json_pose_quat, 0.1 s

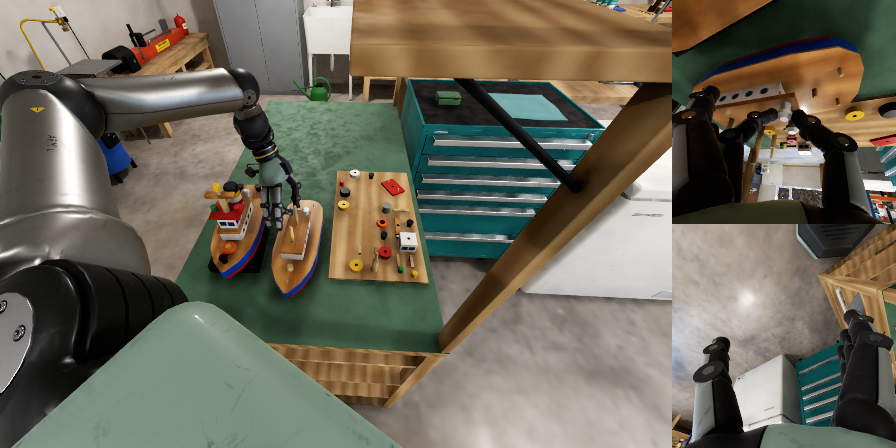R 379 -395 1134, 0 1 -100, 0 100 1, 126, tips 0 -75 145, 23 74 147, 0 74 147, -23 74 147. L 487 424 957, -3 -38 -92, 99 10 -7, 14, tips 0 17 145, 23 -77 145, 0 -14 147, -23 -87 141. Base. Head 33 48. Camera 120 43 1465, 56 36 -75, 54 -84 0
{"right": {"position": [0.379, -0.395, 1.134], "rotation": [0.000, -0.001, 1.000, 0.003], "gripper": 0.126, "thumb": [0.000, -0.075, 0.145], "index": [0.023, 0.074, 0.147], "middle": [0.000, 0.074, 0.147], "ring": [-0.023, 0.074, 0.147]}, "left": {"position": [0.487, 0.424, 0.957], "rotation": [0.120, 0.655, 0.731, -0.153], "gripper": 0.014, "thumb": [0.000, 0.017, 0.145], "index": [0.023, -0.077, 0.145], "middle": [0.000, -0.014, 0.147], "ring": [-0.023, -0.087, 0.141]}, "base": [0.000, 0.000, 0.000], "head": [0.572, 0.841]}

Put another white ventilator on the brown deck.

{"left": {"position": [0.487, 0.425, 0.957], "gripper": 0.019, "thumb": [0.000, 0.020, 0.145], "index": [0.023, -0.079, 0.144], "middle": [0.000, -0.017, 0.147], "ring": [-0.023, -0.088, 0.140]}}
